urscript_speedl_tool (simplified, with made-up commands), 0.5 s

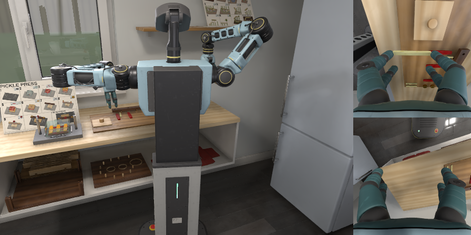R 178 339 1449, 0 100 0, -100 0 -9, 112, tips 19 -66 131, 19 66 131, -19 66 131, -19 -66 131. L -385 499 1423, 6 100 3, -38 -1 93, 72, tips 19 44 131, 19 -44 131, -19 -40 131, -19 39 131. Base. Camera 656, 0 38 92, 100 -1 0

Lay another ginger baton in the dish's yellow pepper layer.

right: speedl(in_tool([0.000, 0.001, 0.000, 0.00, 0.00, 0.00]), a=5)
right: rq_move(0)
right: set_thumb([0.000, 0.000, 0.000])
right: set_index([0.000, 0.000, 0.000])
right: set_middle([0.000, 0.000, 0.000])
right: set_ring([0.000, 0.000, 0.000])
left: speedl(in_tool([0.239, 0.000, -0.028, 0.00, 0.00, 0.00]), a=5)
left: rq_move(126)
left: set_thumb([0.000, 0.000, 0.000])
left: set_index([0.000, 0.000, 0.000])
left: set_middle([0.000, 0.000, 0.000])
left: set_ring([0.000, 0.000, 0.000])
set_base([0.000, 0.000, 0.000])
